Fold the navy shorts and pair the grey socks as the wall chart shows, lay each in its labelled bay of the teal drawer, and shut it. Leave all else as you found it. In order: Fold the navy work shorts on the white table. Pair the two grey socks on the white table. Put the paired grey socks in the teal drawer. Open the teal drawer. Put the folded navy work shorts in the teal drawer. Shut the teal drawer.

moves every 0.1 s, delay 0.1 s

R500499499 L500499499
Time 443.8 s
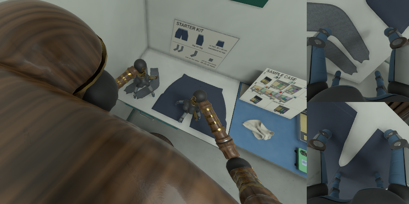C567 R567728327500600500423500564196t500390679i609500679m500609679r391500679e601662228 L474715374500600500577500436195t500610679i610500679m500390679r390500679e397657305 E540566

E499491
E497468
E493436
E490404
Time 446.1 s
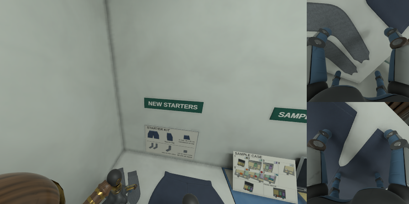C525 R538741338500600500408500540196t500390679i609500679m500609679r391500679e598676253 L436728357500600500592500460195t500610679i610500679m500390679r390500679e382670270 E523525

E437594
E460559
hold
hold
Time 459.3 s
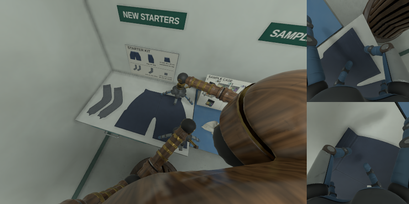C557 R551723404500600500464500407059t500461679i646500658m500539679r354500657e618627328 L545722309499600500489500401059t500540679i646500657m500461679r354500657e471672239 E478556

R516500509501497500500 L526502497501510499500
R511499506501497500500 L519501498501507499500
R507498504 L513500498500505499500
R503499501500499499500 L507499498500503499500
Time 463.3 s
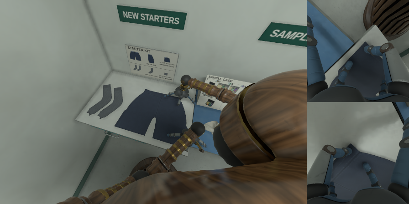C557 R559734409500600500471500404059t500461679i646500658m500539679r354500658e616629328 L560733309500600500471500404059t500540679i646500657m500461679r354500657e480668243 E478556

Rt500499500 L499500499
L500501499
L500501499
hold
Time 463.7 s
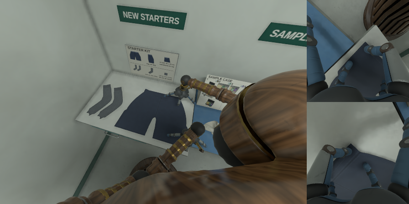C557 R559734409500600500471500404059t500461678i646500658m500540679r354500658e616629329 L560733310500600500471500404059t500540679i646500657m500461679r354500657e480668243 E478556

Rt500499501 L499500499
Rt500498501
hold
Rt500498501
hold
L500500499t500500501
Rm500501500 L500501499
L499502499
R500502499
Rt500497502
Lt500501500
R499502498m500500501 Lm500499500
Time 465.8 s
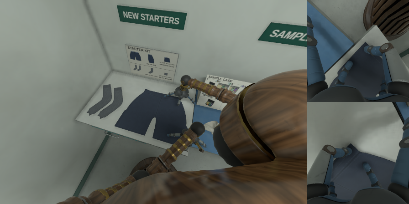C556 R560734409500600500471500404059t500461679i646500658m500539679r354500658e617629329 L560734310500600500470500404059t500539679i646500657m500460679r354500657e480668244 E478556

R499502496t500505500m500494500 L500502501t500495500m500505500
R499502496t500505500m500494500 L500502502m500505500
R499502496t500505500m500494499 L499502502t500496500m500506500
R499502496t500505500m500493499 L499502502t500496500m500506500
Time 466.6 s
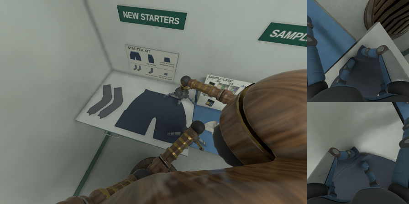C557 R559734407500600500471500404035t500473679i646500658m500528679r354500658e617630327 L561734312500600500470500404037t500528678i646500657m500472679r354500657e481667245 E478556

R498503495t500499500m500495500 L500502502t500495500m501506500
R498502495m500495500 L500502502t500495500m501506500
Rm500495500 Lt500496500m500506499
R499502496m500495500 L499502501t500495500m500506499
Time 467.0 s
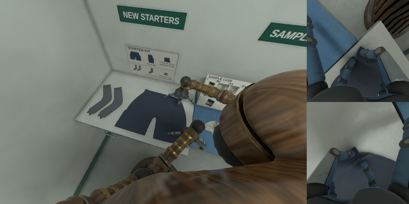C557 R559734406500600500471501404029t500473679i646500658m500522679r354500658e618630327 L562734313500600500470500404025t500523679i646500657m500477680r354500657e482667245 E478556

R499503495m500494500 L500502501t500495500m500506499
R499503495m500494500 L500502502t500495500m500506499
R499502496m500494500 L500502502t500495500m501506499
R499502496m500494500 L500502502t500496500m501506499
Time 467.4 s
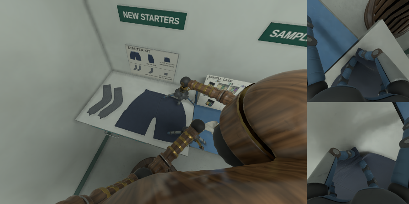C556 R558734404500600500471500404024t500473679i646500658m500517679r354500658e618630326 L562734314500600500470500404014t500516679i646500657m499483679r354500657e483666246 E478556

R499502496m500494499 L500502501t500496500m500505500
R499503496t500507497i499500501m500490494r501500501 L500502501t500496501m500505500
R499502496t500518491i494500505m500476483r506500505 L500502502t500496500m500506499
Rt500527484i492500506m500465471r508500506 L500502501t500500499m500506499
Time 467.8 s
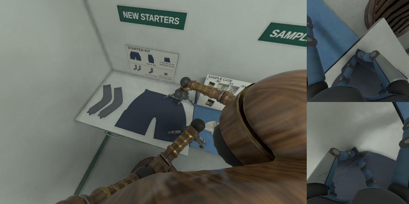C557 R558734403500600500471500404016t500475678i646500658m500510678r354500658e618630325 L562734315500600500470500404004t500511679i646500657m500487680r354500657e483666247 E478556

R499501498t500523485i492500506m500468473r508500506 L500502500t500501499m500507500
Ri492500506m499470475r508500506 Lt500487493i497500503m500517489r503500503
Rt500521486i492500505r508500505 L499501498t500475485i493500506m501531476r507500506
R500501498i492500505r508500505 Lt500467477i493500506m501541463r507500506
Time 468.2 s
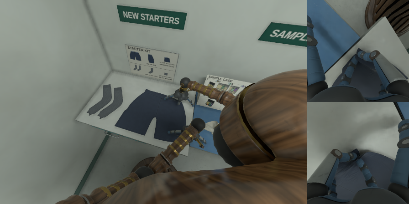C557 R558734403500600500471500404001t500482675i636500665m501503673r364500665e618630325 L562734316500600500471500404002t500512679i646500658m499491680r354500658e484665247 E478556

Ri492500505r508500505 L499502499t500469478i492500506r508500506
R499501499i493500504r507500504 Li492500506r508500506
R499502499i493500504r507500504 Li492500506r508500506
Ri493500504r507500504 Li492500505r508500505
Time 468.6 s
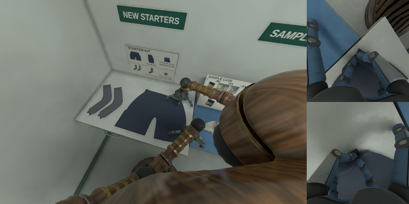C557 R558734403500600500471500404001t500482675i626500671m501503673r374500671e618631325 L562734316500600500470500404000t500509679i636500666m499489680r364500666e483666247 E478556

Ri494500503r506500503 Li492500505r508500505
Ri494500503r506500503 Li492500505r508500505
Ri495500503r505500503 Li492500504r508500504
hold
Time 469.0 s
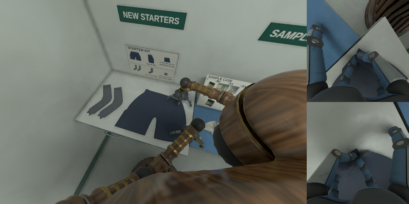C557 R558735403500600500471500404001t500482675i619500675m501503673r380500675e618631325 L562734316500600500470500404000t500509679i627500672m499489680r373500672e483666247 E478556

Li496500502r504500502
Li495500502r505500502
hold
Le498499506
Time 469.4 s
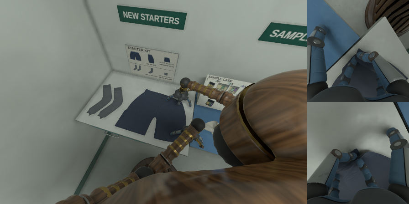C557 R558734403500600500471500404001t500482675i615500677m501503673r383500677e618631325 L562734316500600500470500404000t500509679i619500676m499489680r381500676e483666247 E478556

Le494500510
Le493500512
Le492500513
Le492499513
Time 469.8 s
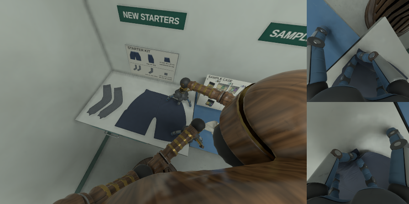C557 R558735403500600500471500404001t500482675i615500677m501503673r383500677e618631325 L562734316500600501470500404000t500509679i616500677m499489680r384500677e481666250 E478556

L499501499e493499513
Le493499513
Le493499513
Le493498513
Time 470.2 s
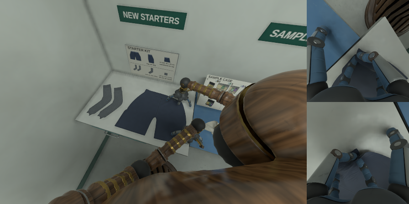C557 R558735403500600500471500404001t500482675i615500677m501503673r383500677e618631325 L562734316500600501470500404000t500509679i616500677m499489680r384500677e477666255 E478556

Le493497514
Le493497514
Le494497514
Le494496514
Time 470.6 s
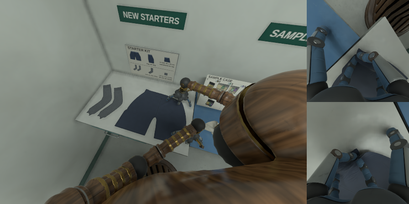C557 R558735403500600500471500404001t500482675i615500677m501503673r383500677e618631325 L562734316500600501470501404000t500509679i616500677m499489680r384500677e474666260 E478556

Le494496515
Le494495516
Le494495516
L500501499e494494516
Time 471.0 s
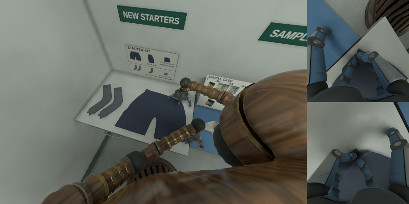C557 R558734403500600500471500404001t500482675i615500677m501503673r383500677e618631325 L562734316500600501471501404000t500509679i616500677m499489680r384500677e470664266 E478556

Le494494517
Le494493517
L499501499499500499500e494492517
Le494491518
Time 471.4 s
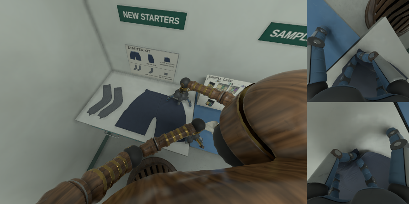C557 R558734403500600500471500404001t500482675i615500677m501503673r383500677e619631325 L562734316500600501471501404000t500509679i616500677m499489680r384500677e467662272 E478556

Le495490519
Le496490519
Le496489520
Le497488520
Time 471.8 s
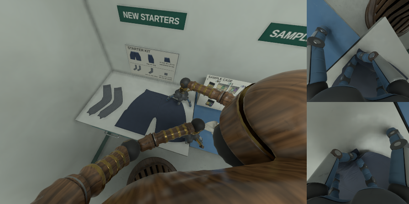C557 R558735403500600500471500404001t500482675i615500677m501503673r383500677e618631325 L562734316500600501471501404000t500509679i616500677m499489680r384500677e464659280 E478556

Le497487520
Le498485521
L500501498e499484521
Le500484520
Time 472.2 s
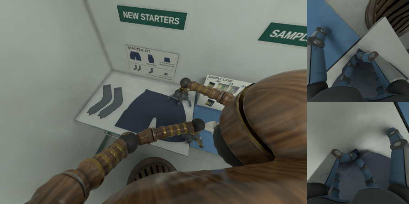C557 R558735403500600500471500404001t500482675i615500677m501503673r383500677e619631325 L562734316500600501471501404000t500509679i616500677m499489680r384500677e462654288 E478556

Le500483520
Le501481520
Le502480519
Le503480519
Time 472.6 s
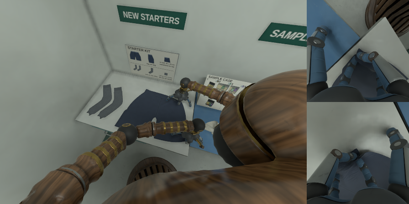C557 R558735402500600500471500404001t500482675i615500677m501503673r383500677e619631324 L563734316500600501471501404000t500509679i616500677m499489680r384500677e461646296 E478556

Le504479518
Le505479517
R500501499 L499500499e505481514
R499499499 L499498499e503489508
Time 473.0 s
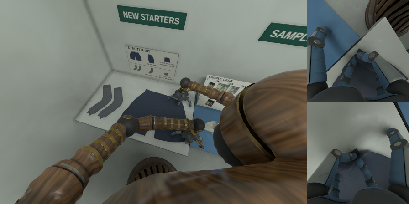C557 R558735402500600500471500404001t500482675i615500677m501503673r383500677e619631324 L562734316500600501471501404000t500509679i616500677m499489680r384500677e462638304 E478556

R499496499 L499494499e501495504
R499493499 L498490499
R498490499 L497486499
R497486499 L495483499
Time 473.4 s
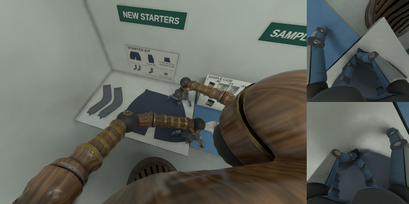C557 R557733402500600500471500404001t500482675i615500677m501503673r384500677e619630324 L562732315501600500471500404000t500509679i616500677m499489680r384500677e461634307 E478556

R496485500 L494481500
R495485501 L493480501
R494485501 L491480502e493491508
R493485501 L491480502
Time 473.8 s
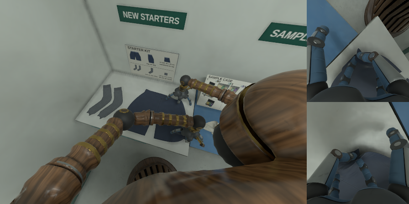C557 R556728402500600500471500404001t500482675i615500677m501503673r384500677e620628325 L560724316501600500471500404000t500509679i616500677m499489680r384500677e457633309 E478556

R493485501 L490480502
R493486501 L489480501
R492485501 L487479502
R491484501 L486478503
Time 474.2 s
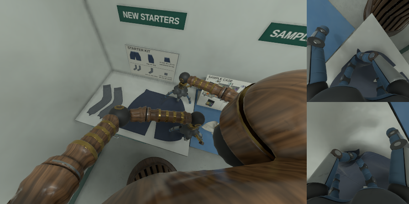C557 R553722403500600500471500404001t500482675i615500677m501503673r384500677e620626327 L555715317501600500471500404000t500509679i616500677m499489680r384500677e452630312 E478556

R490484502 L483477504e486490509
R488485503 L481477505e484489509
R486485503500500501500 L479477505e482491507
R485485503 L477478506e480492506
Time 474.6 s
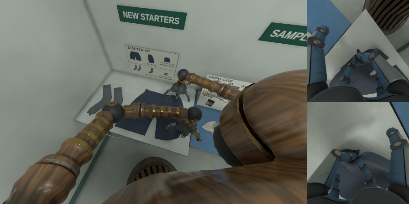C557 R549715405500600500471500404001t500482675i615500677m501503673r384500677e619624330 L548705320501600500471501404000t500509679i616500677m499489680r384500677e444626316 E478556

R485485502 L476479506e479492506
R485486503 L475481506
R485488504 L475482506
R485489504 L474484506
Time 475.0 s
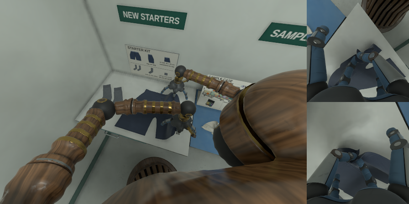C557 R543709406499600500471500404001t500482675i615500677m501502673r384500677e617622334 L539697322501600500471501404000t500509679i616500677m499489680r384500677e433623318 E478556

R485490504 L474487507
R483491503 L473488507e477492502
R483491503 L471488507
R482491504 L470488508
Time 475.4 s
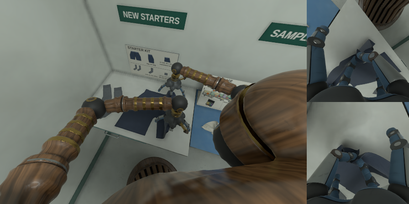C557 R536705409499600500470500404001t500482675i615500677m501502673r384500677e613621339 L527690326501600500471500404000t500509679i616500677m499489680r384500677e422621318 E478556

R482492505 L469490508
R481493504 L468491508
R481494504 L469492508e474493497
R484494504 L473494507e478493497
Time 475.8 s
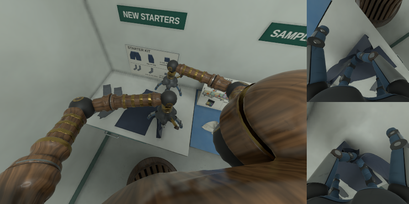C557 R529702411500600500470500404001t500482675i615500677m501502673r384500677e607620344 L515686330501600500471500404000t500509679i616500677m499489680r384500677e409619317 E478556

R487495503 L478495506e483495497
R490497501 L483496504
R493498500 L489498502
L495499500
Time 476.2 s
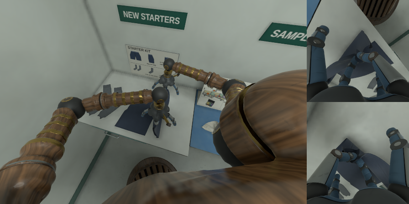C557 R522700413500600500471500404001t500482675i615500677m501502673r384500677e603619347 L503683333501600500471500404000t500509679i616500677m499489680r384500677e401617315 E478556

hold
hold
hold
hold
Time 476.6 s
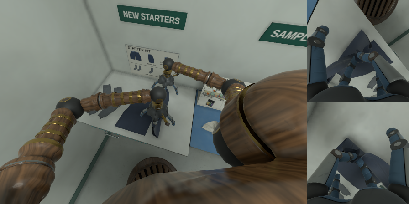C557 R521700413499600500471500404001t500482675i615500677m501502673r384500677e603619348 L502683334501600500471500404000t500509679i616500677m499489680r384500677e400617315 E478556

hold
hold
hold
hold
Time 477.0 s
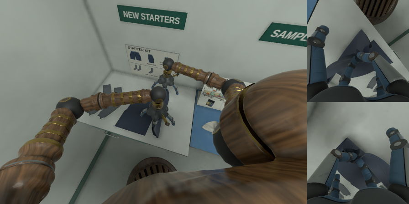C557 R521700413499600500471500404001t500482675i615500677m501502673r384500677e603619348 L502683334501600500471500404000t500509679i616500677m499489680r384500677e400617315 E478556

hold
hold
hold
hold
hold
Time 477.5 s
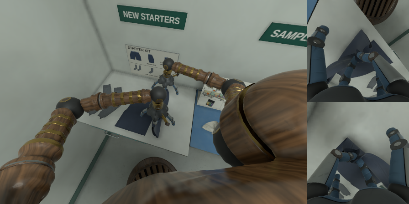C557 R521700413499600500471500404001t500482675i615500677m501502673r384500677e603619348 L502683334500600500471500404000t500509679i616500677m499489680r384500677e400617315 E478556

L499499499
R497499499 L495499500
R494499500 L491499501
R491499501 L486500502
R489499502 L481500504
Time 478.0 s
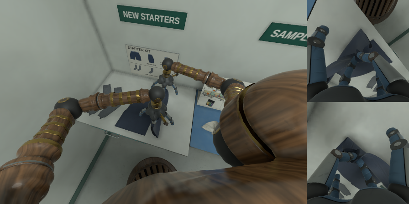C557 R520700414499600500471500404001t500482675i615500677m501502673r384500677e602619348 L499683335501600500471500404000t500509679i616500677m499489680r384500677e398617314 E478556

R486499503 L476500506
R485499504 L472501507500500501500e479495493
R484499504 L470502507e478494492
R484500504501500499500 L471503507e478496490
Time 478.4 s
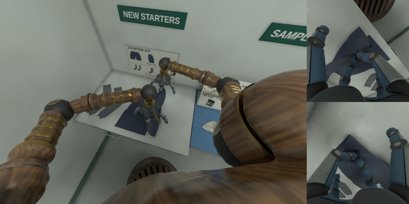C557 R514700416499600500471499404001t500482675i615500677m501502673r384500677e597619351 L489684338500600500471500404000t500509679i616500677m499489680r384500677e390616311 E478556

R483500503 L471503507
R483501504 L470503507
R483501504 L470504507
R483501504 L470505507
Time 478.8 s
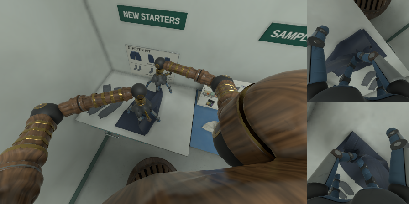C557 R508701418500600500471500404001t500482675i615500677m501502673r384500677e591619355 L478686341500600500470500404000t500509679i616500677m499489680r384500677e380615305 E478556

R482503504 L469507508e481496488
R482505504 L468509508e480496487
R482507505 L467513508500500501500e482500486
R482508505 L467515508e483502485
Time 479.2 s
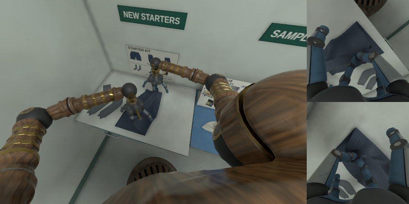C557 R500703420500600500471500404001t500482675i615500677m501502673r384500677e583620358 L464689345500600500470500404000t500509679i616500677m499489680r384500677e371614299 E478556

R482509505 L468516507e485502485
R482510505 L469517507e486502485
R483510504 L470518507e487502486
R484510504 L472518506e490503488
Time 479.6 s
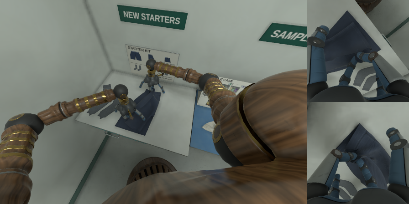C557 R491709423500600500471500404001t500482675i615500677m501503673r384500677e575621360 L448698350500600500470499405000t500509679i616500677m499489680r384500677e364615292 E478556

R485510504 L475517505e492503489
R486510503 L477517505e493503490
R487511503 L478518504e495504492
R488511503 L478518505e496505492
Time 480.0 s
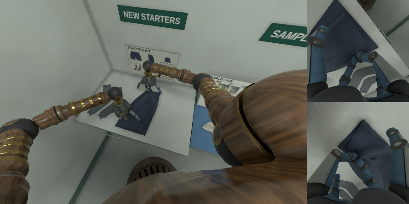C557 R486713425500600500471500404001t500482675i615500677m501503673r384500677e567622362 L439705352500600499470499405000t500509679i616500677m499489680r384500677e360616287 E478556

R488511503 L479518504e497505493
R489511503 L481519503e498505494
R489511503 L482519503e499506494
R490511503 L484519503e501506496
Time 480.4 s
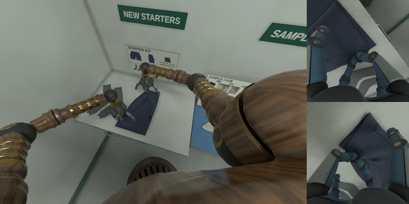C557 R480719427500600500471500404001t500482675i615500677m501503673r384500677e559623362 L429715355499600500470499405000t500509679i616500677m499489680r384500677e358618283 E478556

R492510502 L487517502e502506497
R494508502 L490514501e502505498
R496506501 L493510500e502504499
R498504500 L495507500e502503500
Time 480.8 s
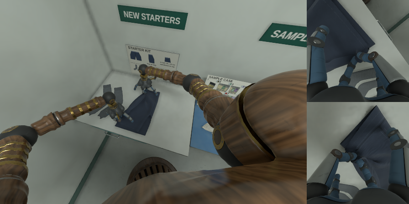C557 R476724428500600500471500404001t500482675i615500677m501503673r384500677e553624362 L423723356500600500470499405000t500509679i616500677m499489680r384500677e358621281 E478556

L498503499e502502501
Le502501502
R501499499
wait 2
R502496499 L502495498
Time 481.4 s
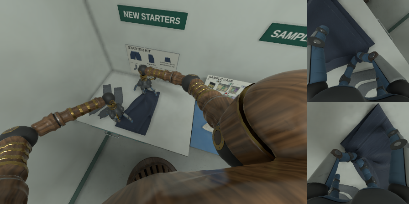C557 R476725429500600500471500404001t500482675i615500677m501503673r384500677e551624362 L422724357499600500470500404000t500509679i616500677m500489680r384500677e358621281 E478556

R504493498 L505491497
R506490497 L508486496
R508488497 L511482495
R511485497 L514478494
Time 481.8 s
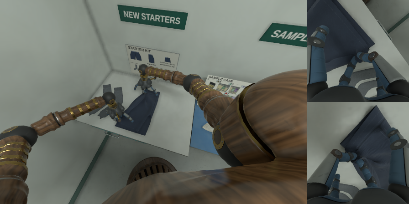C557 R477723428500600500471500404001t500482675i615500677m501503673r384500677e554624362 L424721356499600500470500405000t500509679i616500677m499489680r384500677e358620281 E478556

R513483496e513493503 L517476494e501492508
R514482495 L519475493e502491509
R514482495 L521476493e503493509
R514484494 L521477492e504494510
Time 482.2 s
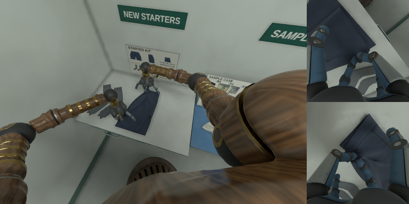C557 R482717427500600501471501404001t500482675i615500677m501503673r384500677e562622363 L431711354499600500470500404000t500509679i616500677m499489680r384500677e358617283 E478556

R515485494 L521477492e505494510
R515485494 L522477492500499499500e506495510
R516484494 L523478492e507495511
R517485494 L524478491
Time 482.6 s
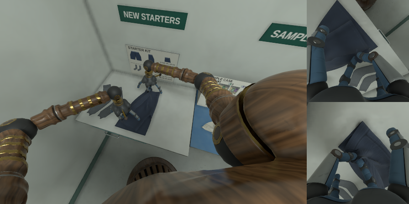C557 R488711425500600501471501404001t500482675i615500677m501503673r384500677e570620362 L441701351500600500471500404000t500509679i616500677m499489680r384500677e359615287 E478556

R517485493 L527476490
R518485493 L529476489
R519485493 L530477489
R519486492499500500500 L531478490
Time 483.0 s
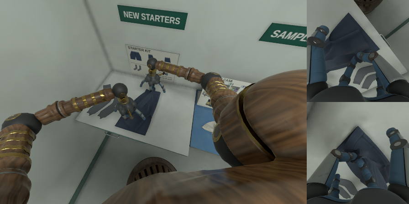C557 R495704423500600501471501404001t500482675i615500677m501503673r384500677e579619360 L452691347500600500471500404000t500509679i616500677m499489680r384500677e363613293 E478556

R518488492 L531480489e517494519
R518489493 L530482489
R518491493 L529485490
R517494493 L528488489
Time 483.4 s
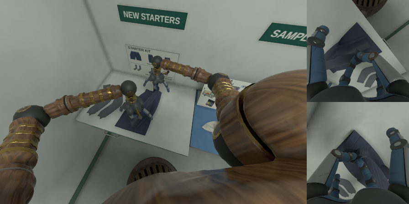C557 R502700420500600500471500404001t500482675i615500677m501503673r384500677e587618357 L464683344500600500471500404000t500509679i616500677m499489680r384500677e371611301 E478556

R516496493 L527492489
R517497493 L528494490
R518497493500500500500 L530494489e523499515
R518497493 L530495489
